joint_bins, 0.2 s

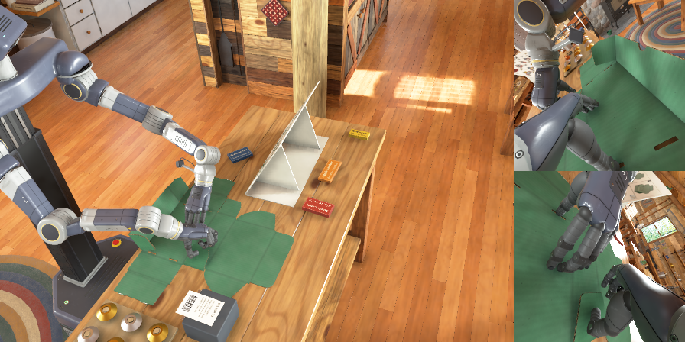R joints 4 48 -29 49 38 -51 -51, 686 -59 17, 31 -11 -95, 55 83 8, 26, tips 16 18 107, 16 75 108, 6 44 74, -10 40 66, -22 39 60. L joints 13 59 -56 41 83 -73 -76, 593 51 14, 2 -4 -100, -4 100 -4, 96, tips 15 15 121, 21 -106 124, 4 -107 125, -13 -107 122, -28 -104 102. Torso joints 565. Base. Camera 1314 -792 1169, -36 66 -66, 91 41 -9

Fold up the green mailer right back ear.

145 132 123 144 135 109 127 71 128 128 128 128 128 128 128 128 128 128 128 128 128 128 128 128 128 128 129 128 128 128 243 128 128 128 128 128 128 128 128 128 128 128 128 128 128 128 128 128 128 128
